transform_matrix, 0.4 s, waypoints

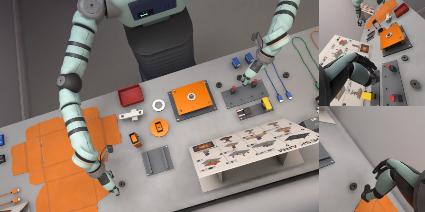R 715 -351 103, -1 0 -100, 98 18 -1, 25, tips 14 13 90, 13 65 92, 5 37 62. L 475 275 135, 0 0 -100, -55 84 0, 17, tips 12 -25 104, 20 -54 106, 5 -54 106. Base. Camera 854 -46 1124, -36 -5 -93, 26 95 -15
right matrix: -0.184 0.983 -0.007 0.715 0.983 0.184 -0.005 -0.351 -0.003 -0.008 -1.000 0.103; gripper: 0.025; thumb: 0.014 0.013 0.090; index: 0.013 0.065 0.092; middle: 0.005 0.037 0.062
left matrix: -0.835 -0.550 0.001 0.475 -0.550 0.835 0.002 0.275 -0.002 0.001 -1.000 0.135; gripper: 0.017; thumb: 0.012 -0.025 0.104; index: 0.020 -0.054 0.106; middle: 0.005 -0.054 0.106
base: 0.000 0.000 0.000

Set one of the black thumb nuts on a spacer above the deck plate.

right matrix: -0.186 0.983 -0.009 0.716 0.983 0.186 -0.003 -0.350 -0.001 -0.010 -1.000 0.104; index: 0.013 0.064 0.092
left matrix: -0.835 -0.550 0.001 0.475 -0.550 0.835 0.001 0.275 -0.001 0.001 -1.000 0.135; thumb: 0.011 -0.024 0.104
